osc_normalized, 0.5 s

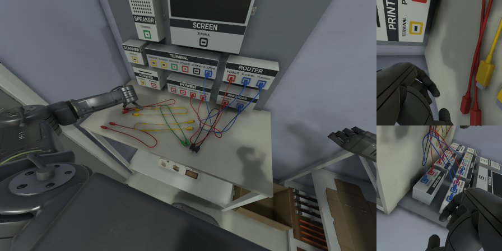R 502 -359 1056, 90 -8 -42, 9 100 0, 13, tips 15 22 90, 15 57 91, 6 36 62, -8 34 55, -18 33 50. L 505 553 903, -19 61 -77, -95 -30 0, 11, tips 15 -22 91, 15 -56 91, 5 -36 62, -8 -34 55, -18 -33 50. Base. Head 21 52. Camera 123 27 1394, 57 22 -79, 35 -94 0

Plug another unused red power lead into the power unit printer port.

[0.000, 0.000, 0.000, 0.000, 0.000, 0.000, 0.67, 0.000, 0.000, 0.000, 0.000, 0.000, 0.000, 0.000, 0.000, 0.000, 0.000, 0.000, 0.000, 0.000, 0.000, 0.000, 0.000, 0.056, -0.064, -0.003, 0.001, 0.084, 0.72, 0.000, 0.000, 0.000, 0.000, 0.000, 0.000, 0.000, 0.000, 0.000, 0.000, 0.000, 0.000, 0.000, 0.000, 0.000, 0.000, 0.000, 0.000, 0.000, 0.000]
